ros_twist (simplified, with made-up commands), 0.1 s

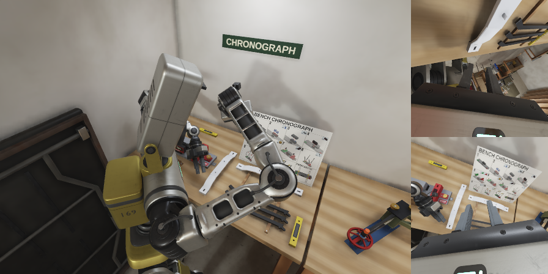R 397 137 425, 48 45 -76, 87 -37 32, 33. L 237 212 100, -3 -77 -64, 67 -49 56, 28. Base. Camera 63 -502 886, 22 76 -61, 96 -28 -1

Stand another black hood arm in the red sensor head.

right_twist: {linear: {x: 0.000, y: 0.000, z: 0.000}, angular: {x: 0.00, y: 0.00, z: 0.00}}
right_gripper: {position: 0.033}
left_twist: {linear: {x: 0.149, y: -0.223, z: 0.007}, angular: {x: 0.33, y: -0.57, z: -0.60}}
left_gripper: {position: 0.029}
cmd_vel: {linear: {x: 0.000, y: 0.000}, angular: {z: 0.00}}
